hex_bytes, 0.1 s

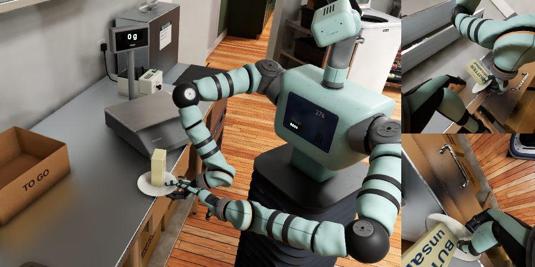R -55 796 907, -100 -7 2, -7 100 0, 18, tips 12 24 104, 18 55 105, 4 54 106. L 45 743 773, -37 84 40, 71 53 -46, 81, tips 13 11 103, 19 -99 100, 3 -126 89. Camera 1701, 4 53 85, 100 -8 0

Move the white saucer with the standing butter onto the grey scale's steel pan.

800800800800800800C758008008008008008008008008007FC81D8D080E822836000800800800800800800800800800
